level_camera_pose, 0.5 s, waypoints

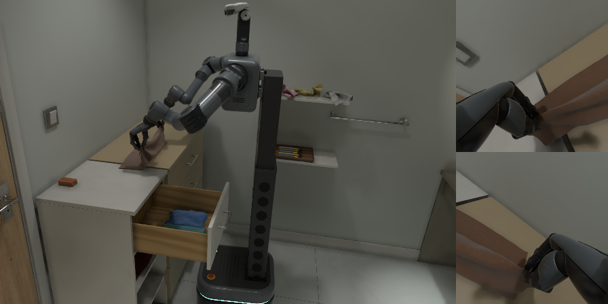R -364 666 1973, 4 100 -1, -97 4 22, 2, tips 16 33 124, 24 50 125, 6 52 125, -13 48 121. L -402 668 1642, 3 100 0, 100 -3 -1, 1, tips 16 -34 124, 24 -52 125, 6 -51 124, -13 -48 121. Base. Camera 1735, 2 38 92, 100 -5 0
R409667743504600499403504522002t500500500i500500500m500500500r500500500 L400667660503600500600497499001t500500500i500500500m500500500r500500500 B500500500

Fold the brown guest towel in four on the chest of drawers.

R396674744509600497402510519000t504522492i499489495m500494497r501499500 L387673662509600500600491501000t503476491i499515494m500505497
